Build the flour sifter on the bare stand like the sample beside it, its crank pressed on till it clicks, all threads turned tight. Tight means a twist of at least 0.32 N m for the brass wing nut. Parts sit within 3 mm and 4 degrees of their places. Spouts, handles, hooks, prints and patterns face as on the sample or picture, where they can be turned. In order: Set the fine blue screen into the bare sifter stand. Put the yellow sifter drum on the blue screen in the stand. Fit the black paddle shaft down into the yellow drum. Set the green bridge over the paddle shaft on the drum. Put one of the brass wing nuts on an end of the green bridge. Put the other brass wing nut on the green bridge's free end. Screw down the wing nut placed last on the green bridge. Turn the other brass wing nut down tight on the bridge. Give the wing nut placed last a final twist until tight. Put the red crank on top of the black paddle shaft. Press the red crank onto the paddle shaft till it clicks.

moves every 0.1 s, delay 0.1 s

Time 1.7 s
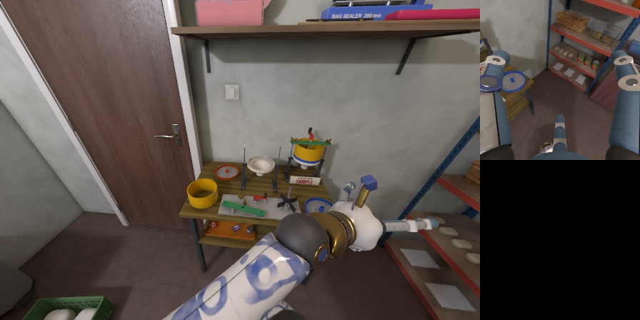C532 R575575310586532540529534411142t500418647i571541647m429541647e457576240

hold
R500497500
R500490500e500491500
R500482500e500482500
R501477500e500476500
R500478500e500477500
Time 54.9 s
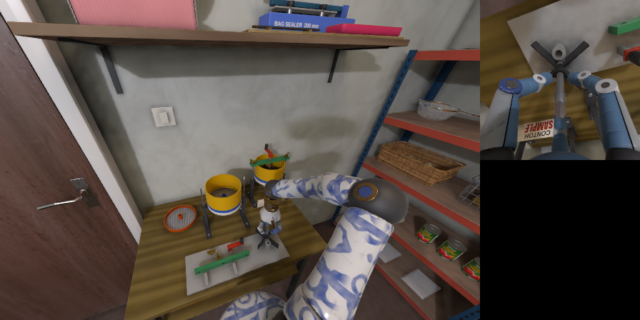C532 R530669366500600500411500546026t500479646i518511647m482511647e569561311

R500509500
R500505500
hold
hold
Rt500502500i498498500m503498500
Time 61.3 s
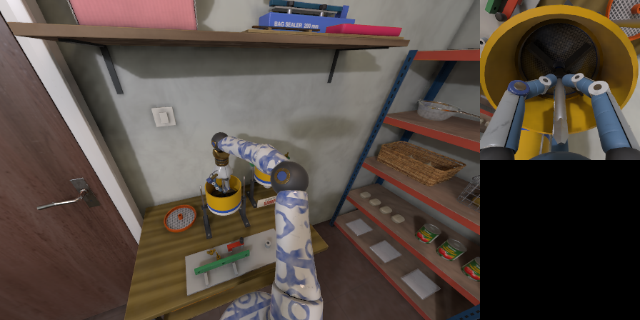C532 R477632396499600500447500585011t500486647i512506647m488506647e531566334

Rt500497500i502502500m497502500
Rt500494500i506504500m494504500
hold
hold
hold
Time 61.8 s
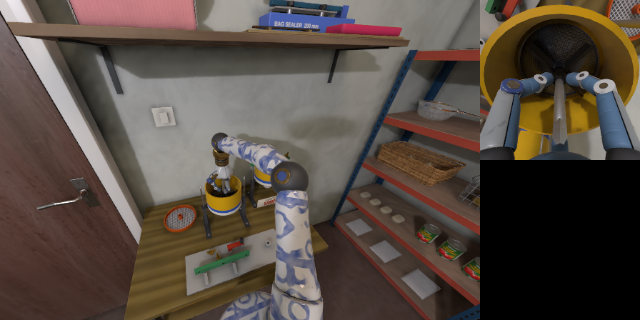C532 R477632396499600500447500585024t500480647i517510647m483510647e531566334

hold
hold
R501488499
R501475499
R500468499
R500466500e493497498
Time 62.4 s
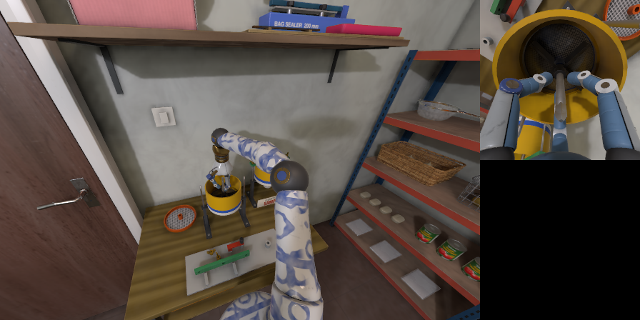C532 R477624396499600500447499585026t500479647i518511647m482510647e529564332

R500465500e492498499
R500466499t500497500i502501500m498502500e490498498
R500469497i503501500m497502500e491496497
R500474493500501499500
R500484482500502500500
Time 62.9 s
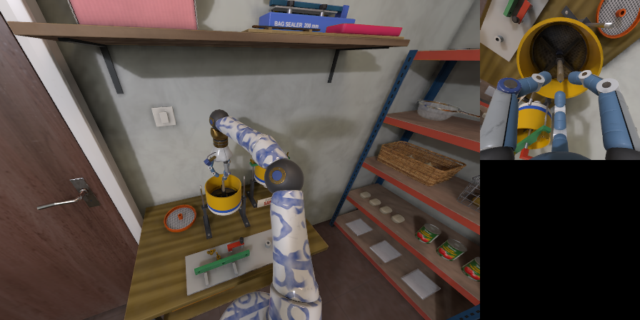C532 R478608395499600500447499585030t500477647i520511647m480512647e526562331

R499495470500503500500
R499507459500505500500
R499518453500507500500
R499527451499507500500e517477465
R499531452499508500500e512481468
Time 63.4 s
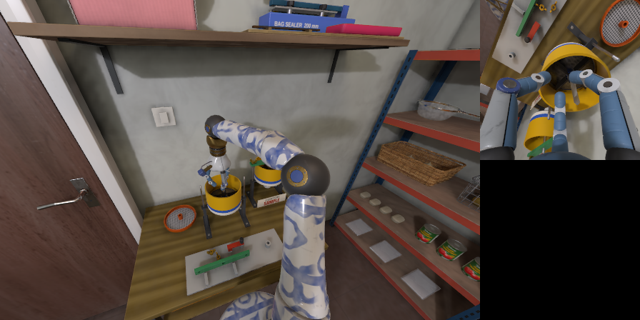C532 R477612374500600501456499590032t500476647i521512647m479512647e534549314

R499535456499508500500
R499538459499507500500
R498542462499506500500
R498544465500505501500
R499546469e499498495
